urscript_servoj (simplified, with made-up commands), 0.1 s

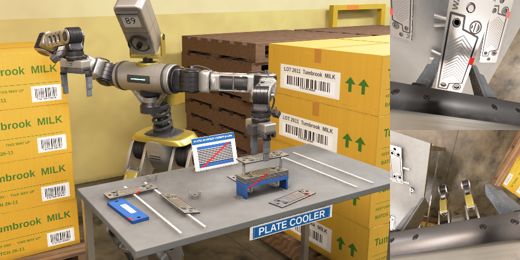R joints 122 25 -94 94 -60 98 -110, 397 -69 328, 0 0 -100, 0 -100 0, 110. L joints 93 109 -91 92 89 -92 134, 242 612 137, 0 0 -100, 49 87 -1, 57. Torso joints 387. Base. Camera 1770 1291 658, -82 -51 -25, -52 85 -2
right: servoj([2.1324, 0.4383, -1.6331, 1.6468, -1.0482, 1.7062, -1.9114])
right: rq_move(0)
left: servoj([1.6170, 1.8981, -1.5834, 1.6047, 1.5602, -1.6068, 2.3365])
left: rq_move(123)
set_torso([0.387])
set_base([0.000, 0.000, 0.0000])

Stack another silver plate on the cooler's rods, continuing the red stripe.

left: servoj([1.6073, 1.8988, -1.6065, 1.6053, 1.5620, -1.5741, 2.3364])
left: rq_move(165)
